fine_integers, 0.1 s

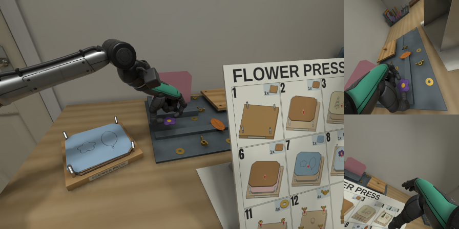R 450 -341 338, 43 0 -90, 90 0 43, 96, tips 15 -12 123, 21 106 124, 4 106 125, -13 107 122, -28 104 102. L 615 3 67, 1 -1 -100, -56 83 -2, 21, tips 17 -21 107, 17 -71 108, 6 -44 67, -10 -41 60, -22 -41 54. Base. Head -1 13. Camera 238 -1 319, 85 -1 -52, -1 -100 0
44978,-34122,33761,19808,19735,4405,9600,1496,-1205,12306,2110,10565,12424,396,10633,12533,-1254,10668,12163,-2814,10436,10223,61525,336,6734,-9135,29953,-220,2078,1655,-2150,10663,1665,-7090,10826,608,-4365,6712,-972,-4104,5993,-2152,-4060,5422,0,0,0,-133,2250

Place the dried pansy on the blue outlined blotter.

44943,-34115,33743,19809,19729,4391,9600,1492,-1200,12307,2112,10562,12425,393,10631,12533,-1256,10666,12164,-2816,10434,10224,60184,5663,7635,-10055,29683,-63,579,1655,-2450,10563,1766,-6540,10626,608,-4465,6562,-972,-4204,5843,-2152,-4060,5322,-5,-5,-3,-133,2249
